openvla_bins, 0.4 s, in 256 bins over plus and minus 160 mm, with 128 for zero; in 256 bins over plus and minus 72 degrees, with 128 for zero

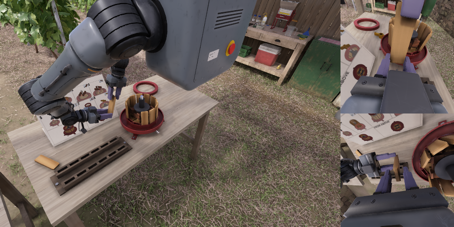R -316 -92 976, -31 85 42, 68 -11 73, 34. L -360 0 1014, 67 -9 74, 66 52 -54, 39. Base. Camera 1610, 8 -77 -63

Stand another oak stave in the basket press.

127 132 131 128 128 128 0 128 128 128 128 128 128 79 128 128 128
